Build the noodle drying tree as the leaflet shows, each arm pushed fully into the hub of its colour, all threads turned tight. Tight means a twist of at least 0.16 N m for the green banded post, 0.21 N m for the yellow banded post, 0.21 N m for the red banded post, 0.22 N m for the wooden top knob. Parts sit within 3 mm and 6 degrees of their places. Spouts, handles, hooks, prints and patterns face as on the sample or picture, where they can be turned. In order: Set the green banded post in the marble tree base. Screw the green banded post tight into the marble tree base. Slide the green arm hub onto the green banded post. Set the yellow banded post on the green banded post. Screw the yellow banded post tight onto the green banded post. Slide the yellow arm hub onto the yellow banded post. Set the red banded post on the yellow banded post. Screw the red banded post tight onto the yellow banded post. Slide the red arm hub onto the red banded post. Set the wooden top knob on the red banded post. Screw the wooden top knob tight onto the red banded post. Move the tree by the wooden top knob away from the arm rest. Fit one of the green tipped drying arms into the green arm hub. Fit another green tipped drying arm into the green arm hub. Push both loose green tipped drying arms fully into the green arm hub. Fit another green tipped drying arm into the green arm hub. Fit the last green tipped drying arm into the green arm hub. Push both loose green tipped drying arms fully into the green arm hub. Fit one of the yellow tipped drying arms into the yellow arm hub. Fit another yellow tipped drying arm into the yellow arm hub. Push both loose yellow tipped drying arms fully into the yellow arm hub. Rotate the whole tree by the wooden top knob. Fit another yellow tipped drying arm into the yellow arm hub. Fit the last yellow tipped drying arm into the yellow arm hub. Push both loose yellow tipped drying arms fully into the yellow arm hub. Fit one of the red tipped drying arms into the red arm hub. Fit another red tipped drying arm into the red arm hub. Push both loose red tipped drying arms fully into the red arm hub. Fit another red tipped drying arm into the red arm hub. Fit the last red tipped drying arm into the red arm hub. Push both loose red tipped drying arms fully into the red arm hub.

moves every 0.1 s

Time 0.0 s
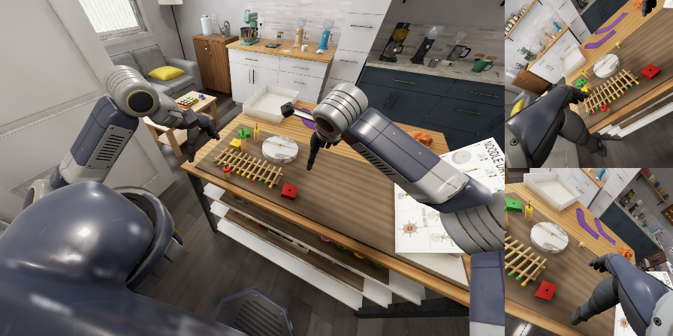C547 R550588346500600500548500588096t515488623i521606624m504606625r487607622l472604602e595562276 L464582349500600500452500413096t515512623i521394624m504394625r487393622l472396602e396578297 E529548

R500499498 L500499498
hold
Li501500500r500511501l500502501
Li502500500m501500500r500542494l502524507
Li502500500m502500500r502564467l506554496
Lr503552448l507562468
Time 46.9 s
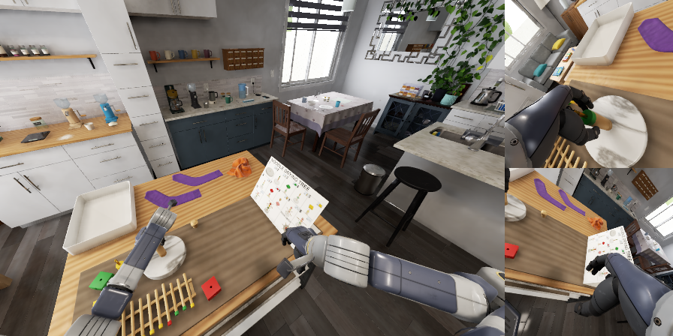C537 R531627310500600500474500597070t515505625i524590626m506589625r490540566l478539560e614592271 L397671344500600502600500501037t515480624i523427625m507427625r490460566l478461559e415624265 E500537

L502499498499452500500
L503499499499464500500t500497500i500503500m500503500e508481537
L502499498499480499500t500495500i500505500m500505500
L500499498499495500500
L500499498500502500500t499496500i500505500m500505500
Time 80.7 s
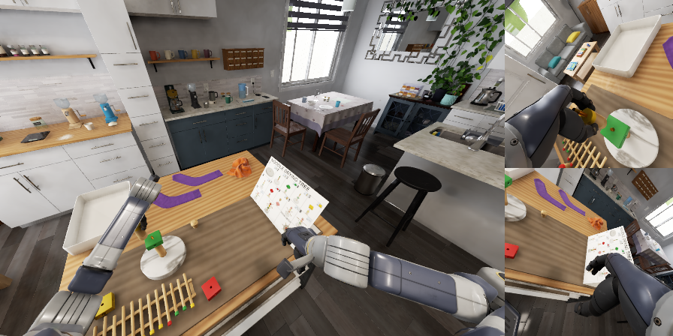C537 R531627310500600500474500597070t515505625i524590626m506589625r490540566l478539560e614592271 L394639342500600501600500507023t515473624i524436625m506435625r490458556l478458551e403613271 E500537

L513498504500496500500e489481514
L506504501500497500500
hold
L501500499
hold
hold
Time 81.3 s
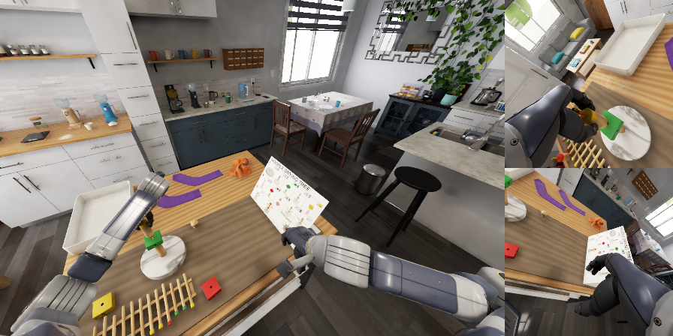C537 R531626310500600500474500597070t515505625i524590626m506589625r490540566l478539560e614592271 L397638344500600500599500512023t515473624i524436625m506434625r490458556l478458551e401608275 E500537

L501505499501501500500
L501511499502501501500
L500512499
L500510499501500501500
L500509499
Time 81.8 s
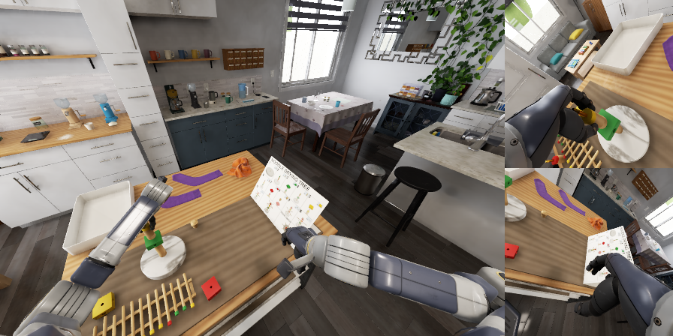C537 R531626310500600500474500597070t515505625i524590626m506589625r490540566l478539560e614592271 L398644344499600502599501511023t515473624i524436625m506434625r490458556l478458551e402610273 E500537

L500508498
hold
hold
L501500499500513500500
L501500499500529500500e487501475
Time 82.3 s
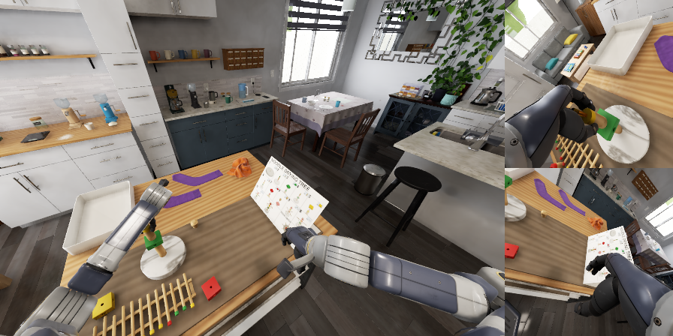C537 R531627310500600500474500597070t515505625i524590626m506589625r490540566l478539560e614592271 L397646344499600503600501497022t515472624i524436625m506434625r490458556l478458551e401612270 E500537

L500500499501543500500
L500501498501553499500e479499452
L501501498500557499500
L501501499500557500500e480488455
L501501499500553500500
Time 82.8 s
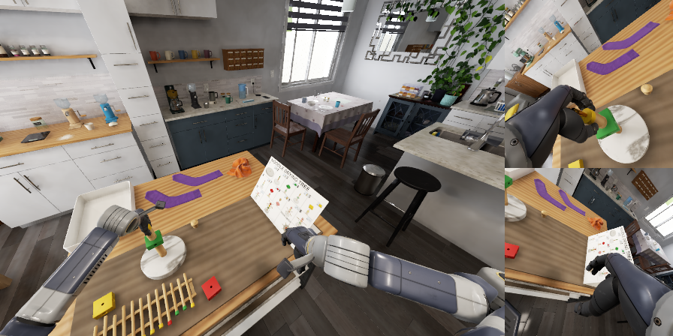C536 R531627310500600500474500597070t515505625i524590626m506589625r490540566l478539560e614592271 L398646344502600502551501414022t515472624i524436625m506434625r490458556l478458551e391610247 E500537

L501501499500548499500
L501501499500544499500
L500501498500542499500
L500501498500542499500
L500501499500543499500t502487497i498509498r500499500
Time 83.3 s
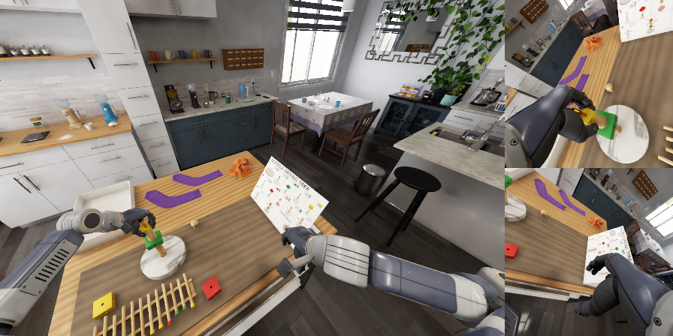C536 R531627310500600500474500597070t515505625i524590626m506589625r490540566l478539560e614592271 L397646344503600500472501404022t515472624i524436625m506434625r490458556l478458551e383599241 E500537

L500501499500544499500
L501501499500546500500
L501501499500551500500e501485546
L501501499499556499500
L501501499499558499500
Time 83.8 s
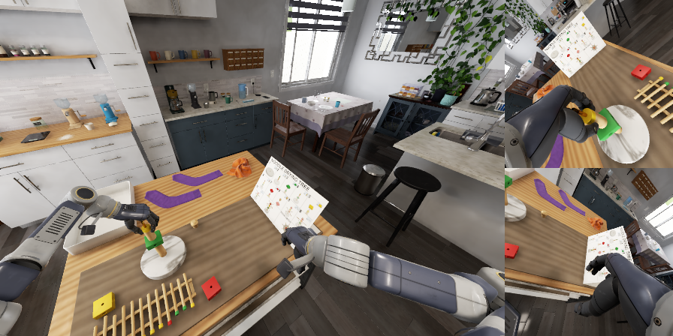C536 R531627310500600500474500597070t515505625i524590626m506589625r490540566l478539560e614592271 L397646344502600498406501467022t516472624i524435626m506435625r490457556l478458551e383592262 E500537

L501501499499557500500e523476568
L501500499499548500500
L501500499499536500500t499487497i498510497
L501500498499520500500
hold
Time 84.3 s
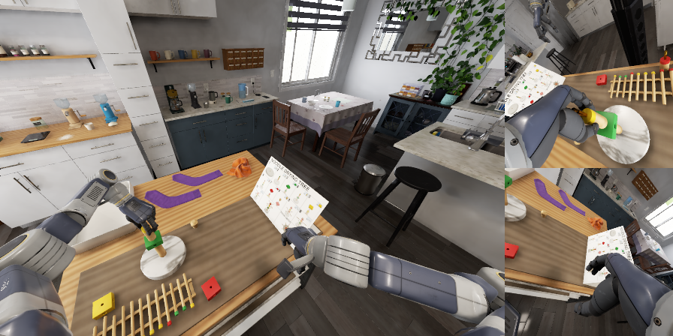C537 R531627310500600500474500597070t515505625i524590626m506589625r490540566l478539560e614592271 L397646344501600497405501532022t516473624i524436626m506435625r490457556l478458551e393583286 E500537

hold
L501500498499499500500t500490498i499507498m500504499
L501500499499496500500t500497499i500502499m500501499
L501500499499485500500t501501500i500499500m500499500
L501500499499473500500t501502500i500498500m500498500e483508474
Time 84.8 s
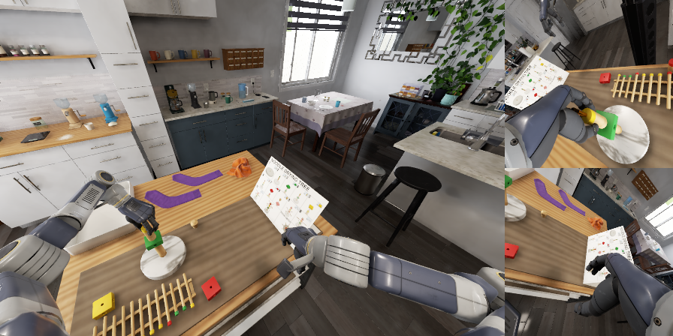C537 R531627310500600500474500597070t515505625i524590626m506589625r490540566l478539560e614592271 L397646344501600497403501522025t515474624i524435626m506434625r490457556l478458551e392584283 E500537

L501500498499461500500t501503500i499497500m500497500
L500499498499451500500t500504500i500496500m500496500
L500498498500446500500t500505500i500493500m500495500r500502503l501502502e483520441
L501498498500446500500t499503500i500495500r500502506l500501503
L503498499500449500500r500500505l501502506
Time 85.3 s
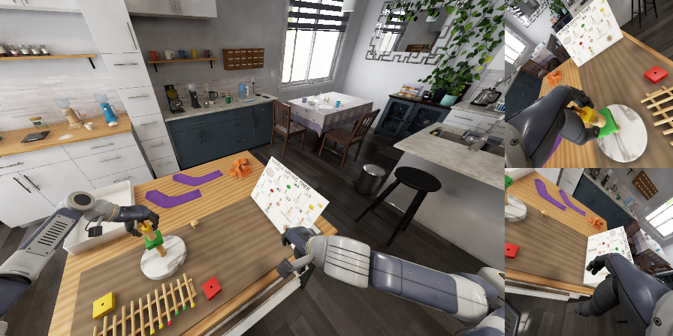C536 R531626310500600500474500597070t515505625i524590626m506589625r490540566l478539560e615592271 L397647344503600497428500431037t516479624i524427626m506428625r490459560l478460554e382594256 E500537

L503498500500451501500r500500503e498509461
L502499500500454501500r500500502l500500503e504513470
L502499499500456500500r500500502l500500502e514527480
L501498499500456500500r500500502l500500502
L500498499499455501500i500501500r500500502e514520499
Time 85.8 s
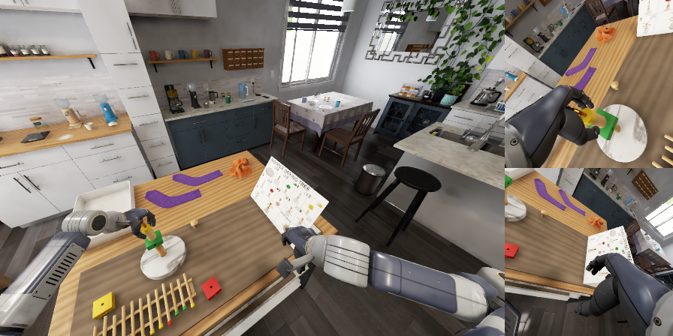C536 R531627310500600500474500597070t515505625i524590626m506589625r490540566l478539560e614592271 L397646344504600499506499400037t515479624i524427626m506427625r490459564l478460559e386604241 E500537

L500499499499455501500
L501499500499451501500r500501501
L501499500499447502500r500501501e515515533
L500500499499446502500
L500500499498446502500r500500501e514500549
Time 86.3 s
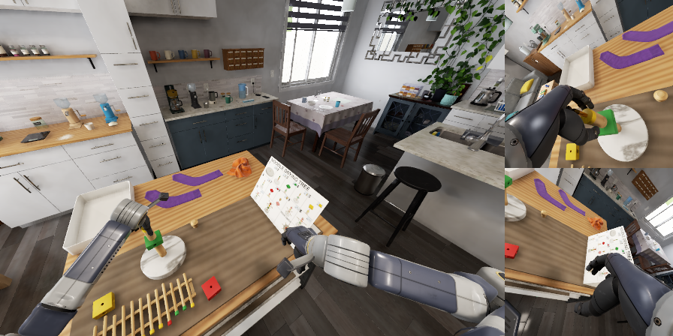C536 R531626310500600500474500597070t515505625i524590626m506589625r490540566l478539560e614592271 L397646344503600502585499447037t515479624i524428626m506427625r490460565l478460559e395613253 E500537

L501500499498453502500e511493547
L500499499498464502500t500497500i500504500m500502501
L500499498498480501500t500495500i500506500m500504501
L500499498499495500500i500506500m500504500
L500499498500502500500t500496500i500506500m500506500
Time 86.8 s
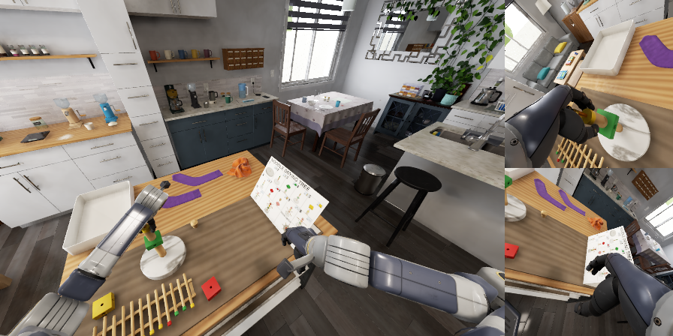C537 R531626310500600500474500597070t515505625i524590626m506589625r490540566l478539560e614592271 L397646344500600500599500487028t515475624i524433626m506431625r490460566l478460559e399611267 E500537

L500500498500504500500t500496500i500506500m500506500
L501500499500513500500t500496500i500502499
L501500499500524500500t500499500i500503499m500501500e489498481
L501500499500537500500t500494498i499506498m500503498r500500499
L501500498500547500500t500488497i499509498m500506497r500500497l501500498e483496460
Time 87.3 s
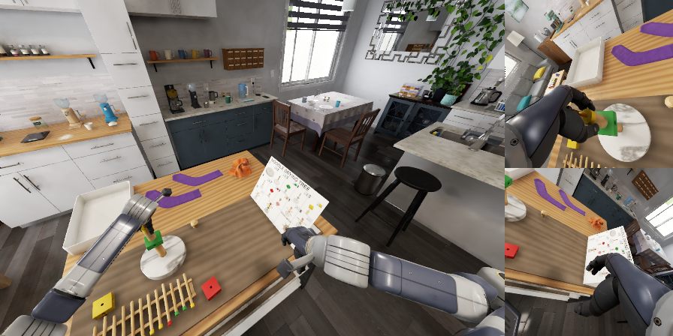C537 R531627310500600500474500597070t515505625i524590626m506589625r490540566l478539560e614592271 L397646344500600500584500445024t516474624i524436626m506434626r490460566l478460559e395611258 E500537

L501499498500552500500t500483495i498510497m500508496
L501499498500554499500t500484496m500508497r500500497l501500497e482485463
L501499498500551499500r500500497
L500499498500547499500l500500498
L500500498501545499500r500500497l500500498
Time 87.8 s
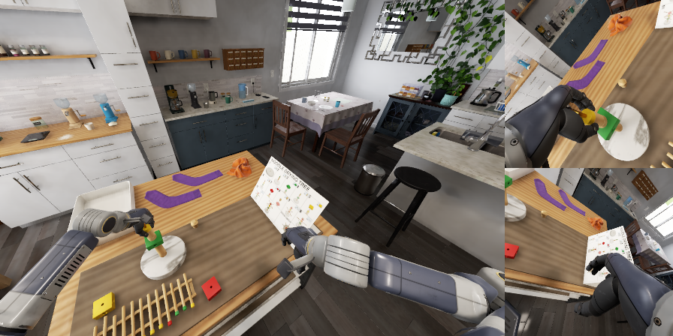C537 R531627310500600500474500597070t515505625i524590626m506589625r490540566l478539560e614592271 L398646344500600499504499400022t516473624i524436625m506435625r490460561l479460555e386603242 E500537

L500500498501544500500
L500499498500543500500i499509498r500499497l500499498
L500499499500545499500
L500499499500547499500r500499498l500499498
L500499499500549499500e500486541
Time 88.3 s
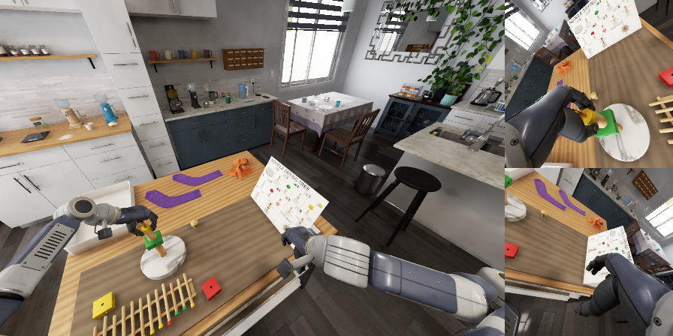C536 R531627310500600500474500597070t515505625i524590626m506589625r490540566l478539560e614592271 L397646344500600499434500425022t516472624i524436626m506435625r490459558l478459553e382597250 E500537

L500499499500552500500r500499498l500499498
L500499499501553500500
L501499499500554500500e517478560
L501499499500548500500
L501499500500538500500
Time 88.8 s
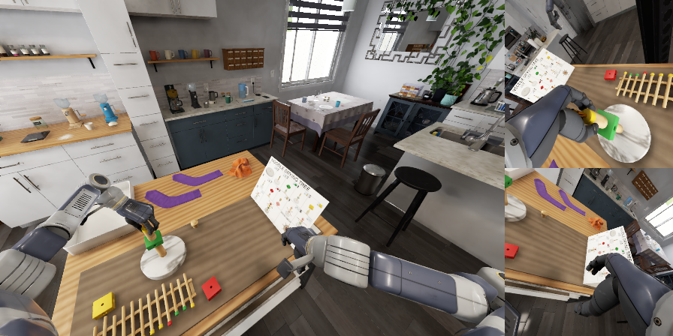C537 R531627310500600500474500597070t515505625i524590626m506589625r490540566l478539560e614592270 L397646343501600500402501518022t516473624i524436626m506435625r490458556l478458551e389586277 E500537

L501498499500524500500
hold
hold
Lt499490497i499506498m500505498r499499500
L501499499501499501500t499495499i499503499m500502499r500499500
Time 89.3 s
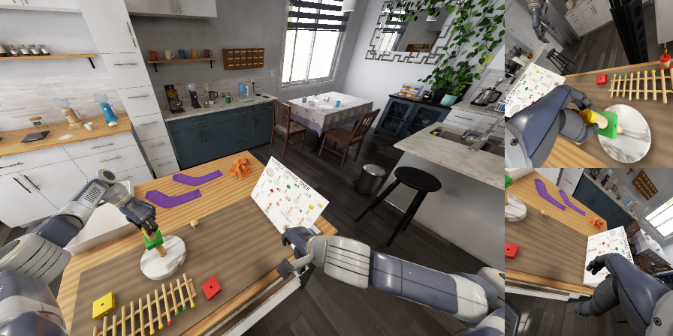C537 R531627310500600500474500597070t515505625i524590626m506589625r490540566l478539560e614592271 L398646344501600500405501532023t516473624i524436626m506435625r490458556l478458551e392584284 E500537

L501499499501496501500t500501500i500499500m500499500r500501500
L501499499500485500500t500501500i500498500m500498500r500501500e491502487
L501499499500474500500t500502500i500497500m500497500
L500500498500461500500t500503500i500497500m500496500
L500500498500451500500t500506500i500492500m500495500r500500502l500501502e483521447
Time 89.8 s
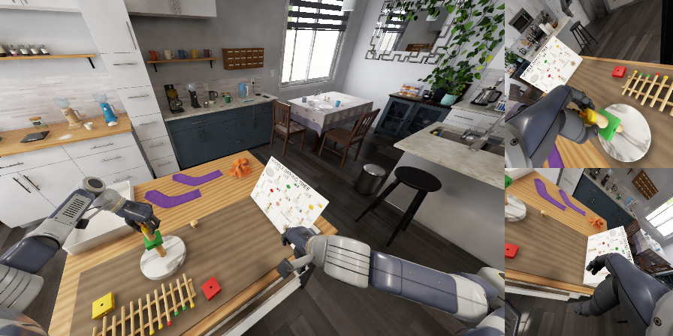C537 R531626310500600500474500597070t515505625i524590626m506589625r490540566l478539560e614592270 L397646343500600499401500484030t516477625i524432626m506431625r490459556l478458551e386588272 E500537

L500499497500446500500i499494500m500496500r500501503l500501503
L501499498500446500500t499502500r500501507l501503504e492517447
L502499499501449500500r500501506l501501505
L502499499501452500500
L503499499500453500500i500501500r500500502l500500503e511524474
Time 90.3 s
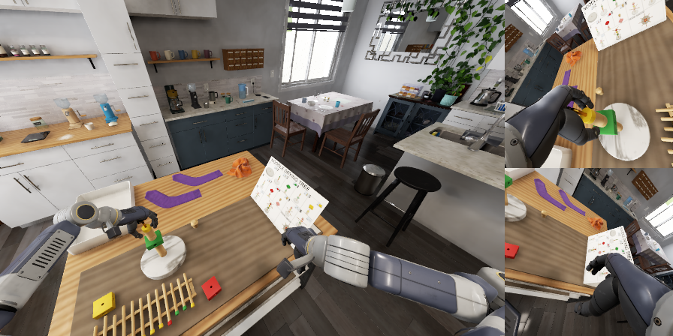C536 R531627310500600500474500597070t515505625i524590626m506589625r490540566l478539560e614592271 L397646344500600499457499410038t515480625i523427626m506427625r490460564l479460557e382597246 E500537

L502499500500454500500r500500502e518532484
L501499500500454500500r500500502l500500502
L500499499500453500500
L500499499500452500500
L500499499500450501500
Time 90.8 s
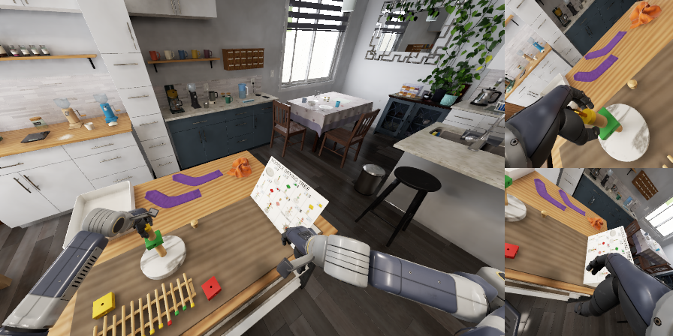C536 R531626310500600500474500597070t515505625i524590626m506589625r490540566l478539560e614592271 L398646344501600500543500410037t515480625i524428626m506427625r490460566l478461559e391610243 E500537

L500500499499447501500
L501500500499445500500e517506544
L501501499499447500500
L500500498499456501500
L501500498499467501500t500495500i500506500m500504500e511496532
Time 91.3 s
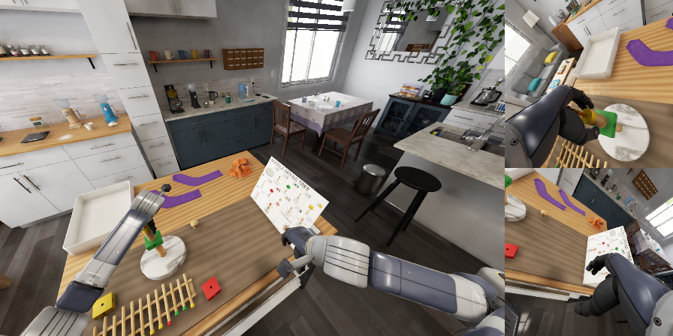C537 R531627310500600500474500597070t515505625i524590626m506589625r490540566l478539560e614592270 L397646344501600501598499479037t515480625i524428626m506427625r490460566l478460559e401615263 E500537

L500499498499483501500t500494500i500507500m500505500
L500500498499496500500i500507500m500505500
L500500498499502500500t500495500i500507500m500505500
L500500498499506500500t500495500i500502499m500505500
L501500498500515500500t500500499m500505500
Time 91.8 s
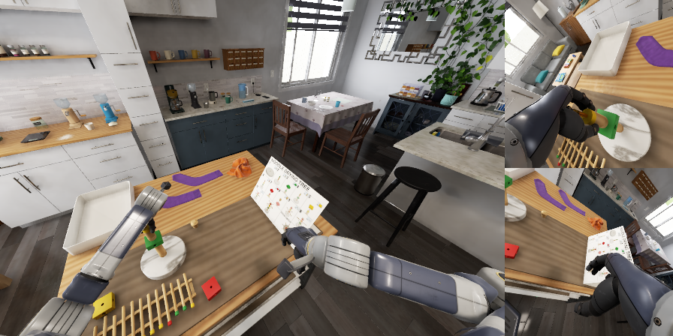C537 R531627310500600500474500597070t515505625i524590626m506589625r490540566l478539560e614592271 L397646344500600500598500481025t515474625i524434626m506434626r490460566l478460559e401614266 E500537

L501500499500526500500t500495499i499506499m500501499
L501500499500539499500t500489497i499509498m500503498r500500498l501500498e486500467
L501499499500549499500t500487497i499509498m500504498r500500497
L501499498501553500500t500487497i499509498m500505498l501500497e483493459
L501499498501554500500t501486497m500506498r500500497
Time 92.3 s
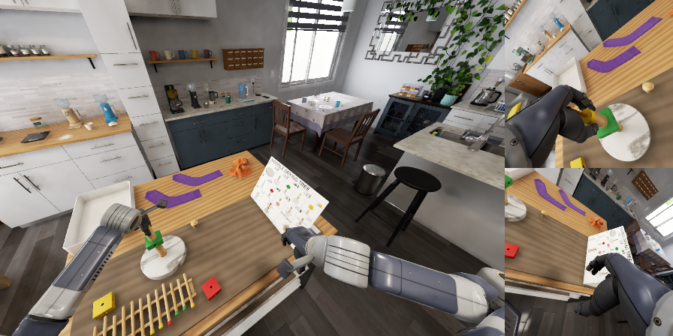C536 R531627310500600500474500597070t515505625i524590626m506589625r490540566l478539560e614592271 L398646344500600499552499415023t515473624i524435626m506434625r490460563l479460557e394613248 E500537

L501499498500551500500t501485496i498510497m500507497r500500497l500500498
L501500499500548499500t501484495i498511496l500500498
L500500499500546499500r500500497l500500498
L500500498500545499500i499510497l500499498
L500500498500546499500
